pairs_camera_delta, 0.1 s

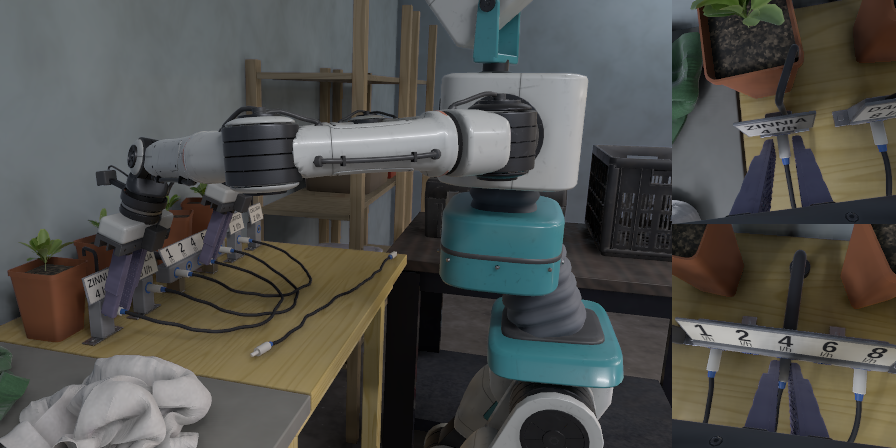R -274 71 1235, -35 91 20, 29 -10 95, 12. L -363 135 955, -33 90 29, 30 -19 94, 22. Base. Camera 413, 1 -97 -23

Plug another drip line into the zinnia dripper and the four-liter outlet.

R: position x=+0 y=+0 z=+0 rotation rx=+0.0 ry=+0.0 rz=+0.1 grip=+20 | L: position x=+0 y=+0 z=+0 rotation rx=+0.1 ry=+0.0 rz=+0.1 grip=+10 | base forward=+0 left=+0 turn_left=+0.0
